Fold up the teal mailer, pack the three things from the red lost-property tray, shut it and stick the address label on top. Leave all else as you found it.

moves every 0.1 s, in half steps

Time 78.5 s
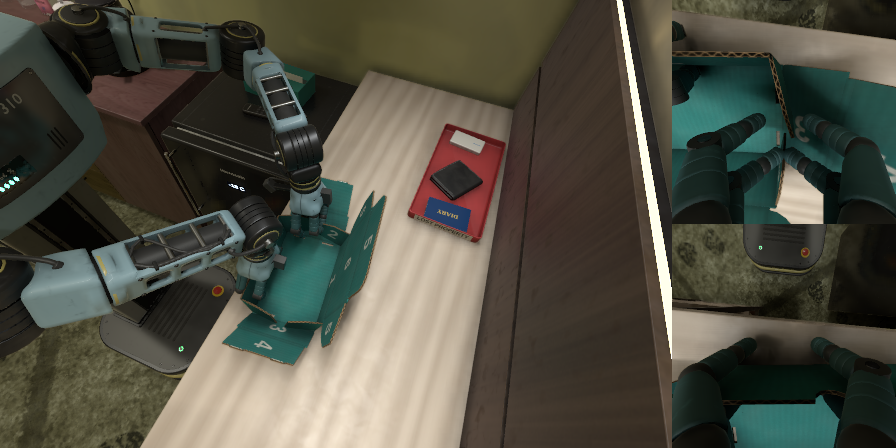C557 R468664321488599503528500596051t518466631i519534631m481533631r481466631e413588280 L495656349509599492528505596035t519526631i519474631m481493627r481507627e457600421

hold
Rr500502500 Lt500487501i500508501
Lt500482498i500515496
Lt500481497i500515496
Lt500482494i500515495
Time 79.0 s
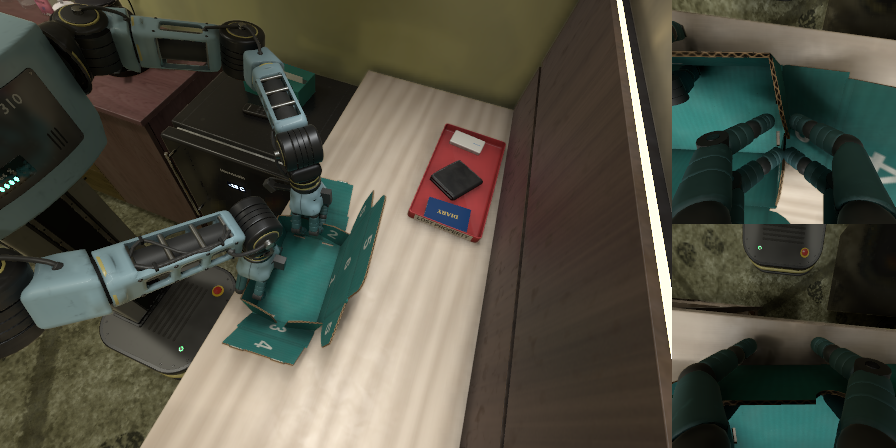C557 R468664321488599504528500596051t518466631i519534631m481533631r481466631e413588279 L495656349509599492528505596008t519510630i519486629m481493627r481507627e457600421

Rm500502501 Li500514494
Ri500500499 Lt500489495i500514493
Rt501500500 Lt500485493
hold
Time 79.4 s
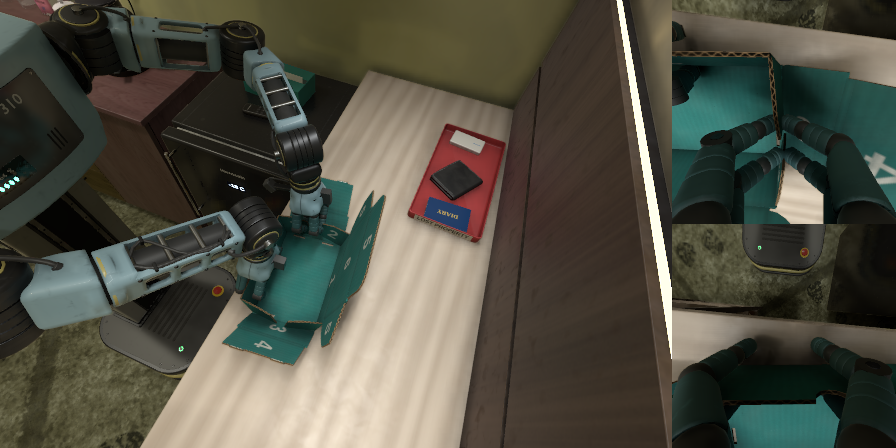C557 R468664321488599504528500596051t518466631i519534631m481533631r481466631e413588279 L495656349509599492528505596000t519503628i519489628m481493627r481507627e457600421

Rm500503500
Lt500492495
Rt500500501i500500501m500503501 Lt500490492
Rr500502502 Lt500487489
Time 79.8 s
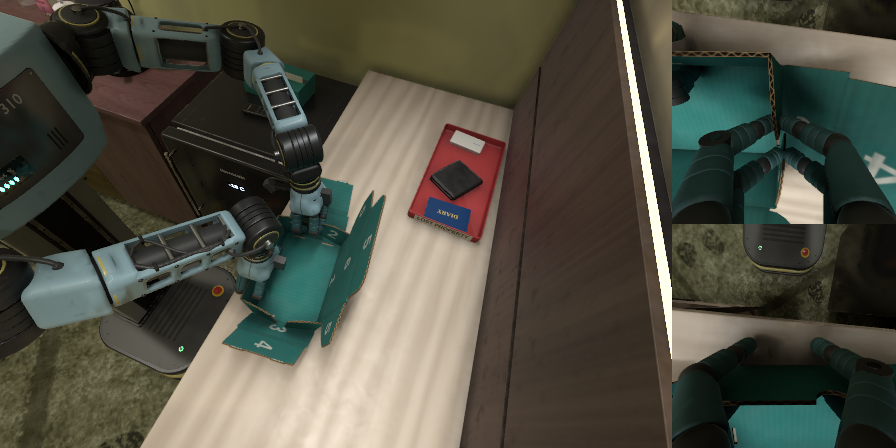C557 R468664321488599503528500596051t519466631i519533630m481534630r481466630e413588279 L495656349509599492528505596000t518502628i519488628m481493627r481507627e457600421

Lt500484487
R500518497500500500500t500506500i500494500m500496501r500507501 Lt500481485
R501510498494500481500t500513499i500488500m500489500r500512500e494478484 Lt500480486
R504496498488500462500i500488500m500488500e488452469
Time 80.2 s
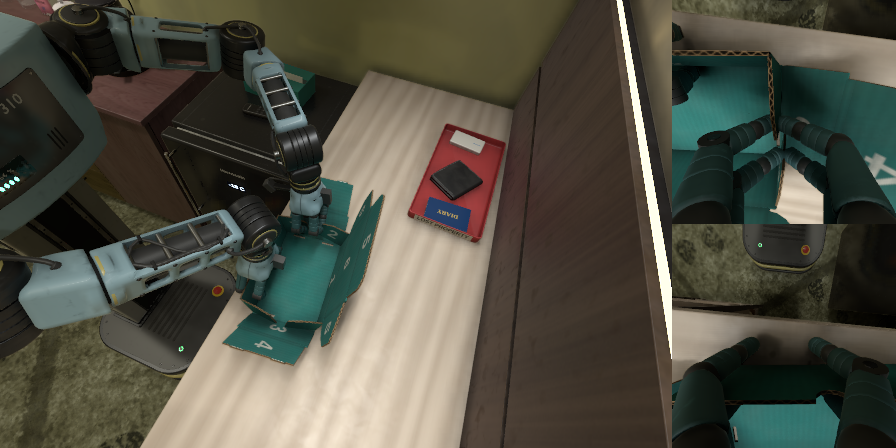C557 R468664321490599503528500596047t519469632i519532631m481533631r481466631e413586278 L495656349509599492528505596000t518500626i519487628m481493627r481507627e457600422

R500470500489498460500t500512500i500488500m500488500r500512500
R493436503494500471500t500505500i500495500m500489500r500511500e483434473
R485406504t500504500i500495500m500495500r500505500e481430482
R480396503499500494500m500495500r500505500
